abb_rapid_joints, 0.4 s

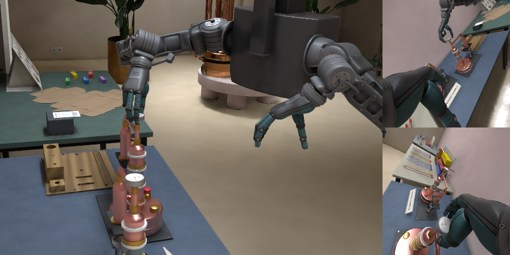R joints 64 51 -59 121 61 -75 32, 510 -129 379, 2 0 -100, 85 52 1, 52, tips 14 13 124, 24 80 126, 6 80 126, -10 42 61. L joints 4 57 16 131 89 -91 -18, 390 300 397, 0 0 -100, -58 82 0, 96, tips 15 12 123, 21 -106 124, 4 -106 125, -13 -107 122. Torso joints 412. Base. Camera 1390 920 851, -68 -64 -35, -70 71 5
T_ROB_R: MoveAbsJ [64.3,51.2,-58.8,120.6,61.0,-74.9,31.6], vmax, fine, tool0;
T_ROB_R: g_MoveTo 52.4;
T_ROB_R: Set_thumb [14.4,12.8,124.3];
T_ROB_R: Set_index [23.9,80.0,125.5];
T_ROB_R: Set_middle [6.0,80.4,125.6];
T_ROB_R: Set_ring [-10.0,41.6,60.8];
T_ROB_L: MoveAbsJ [4.2,57.4,16.3,131.0,88.6,-90.5,-17.7], vmax, fine, tool0;
T_ROB_L: g_MoveTo 96.0;
T_ROB_L: Set_thumb [15.1,12.0,123.1];
T_ROB_L: Set_index [21.1,-105.7,124.2];
T_ROB_L: Set_middle [4.0,-106.2,125.3];
T_ROB_L: Set_ring [-12.5,-106.9,121.5];
Set_torso [412.4];
Set_base [0.0,0.0,0.0];

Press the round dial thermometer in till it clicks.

T_ROB_R: MoveAbsJ [65.5,50.9,-58.0,120.5,62.3,-76.2,31.5], vmax, fine, tool0;
T_ROB_R: g_MoveTo 50.1;
T_ROB_R: Set_thumb [14.6,13.6,124.3];
T_ROB_R: Set_index [24.0,79.1,125.6];
T_ROB_R: Set_middle [6.0,79.4,125.7];
T_ROB_R: Set_ring [-9.9,40.5,65.1];
